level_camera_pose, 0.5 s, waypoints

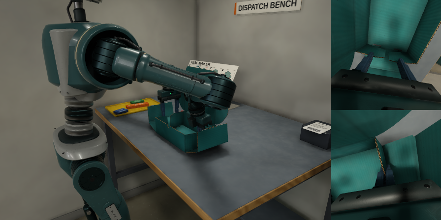R 148 471 971, 22 97 12, 50 -1 -87, 3. L 10 426 1183, 2 100 1, -87 2 -50, 68. Base. Camera 519, -1 33 94, 100 3 0
R537618493522597512550499413003 L502607546502600501413502450068 B500500500

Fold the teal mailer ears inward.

R537610493519597513550502413030 L501609545500600500413501450068
